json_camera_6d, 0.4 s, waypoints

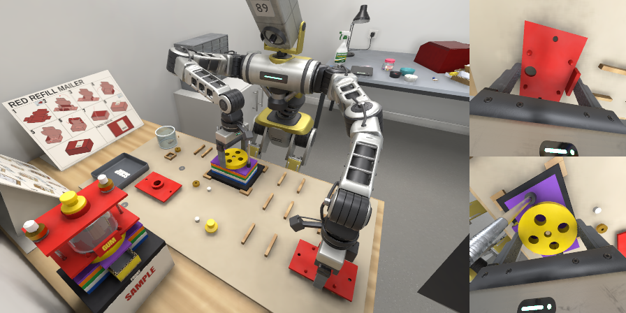R -3 1 778, 3 78 62, -68 47 -56, 97. L 217 261 535, 3 78 62, 52 -54 66, 93. Base. Camera 1398, -3 -78 -62
{"right": {"position": [-0.003, 0.001, 0.778], "rotation": [0.728, 0.407, -0.551, -0.685, 0.470, -0.557], "gripper": 0.097}, "left": {"position": [0.217, 0.261, 0.535], "rotation": [-0.856, -0.297, 0.423, 0.516, -0.544, 0.662], "gripper": 0.093}, "base": [0.000, 0.000, 0.000]}

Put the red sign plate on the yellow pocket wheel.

{"right": {"position": [-0.003, 0.004, 0.780], "rotation": [0.728, 0.408, -0.551, -0.685, 0.470, -0.557], "gripper": 0.092}, "left": {"position": [0.217, 0.261, 0.535], "rotation": [-0.857, -0.296, 0.423, 0.515, -0.545, 0.662], "gripper": 0.088}, "base": [0.000, 0.000, 0.000]}
